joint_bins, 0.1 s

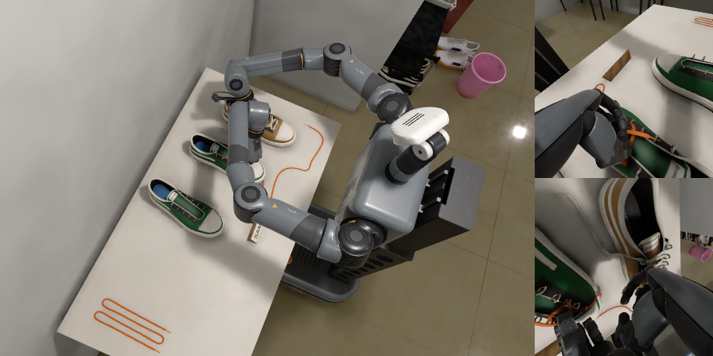R joints 58 50 -63 71 -75 104 -75, 474 -109 122, -57 70 -43, -19 -62 -76, 4, tips 17 32 107, 25 61 109, 6 44 74, -13 41 67. L joints 82 18 -85 69 -100 101 46, 500 -14 83, 51 15 -85, 78 -51 37, 0, tips 17 -39 108, 24 -50 109, 6 -45 63, -14 -43 56. Torso joints 658. Base. Camera 324 526 1452, 3 -35 -93, -92 -38 11

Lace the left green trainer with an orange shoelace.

128 129 128 128 128 128 128 11 128 128 128 128 128 128 128 128 128 128 128 128 125 127 133 118 136 130 126 0 128 128 128 128 128 128 128 128 128 128 128 128 128 128 128 128
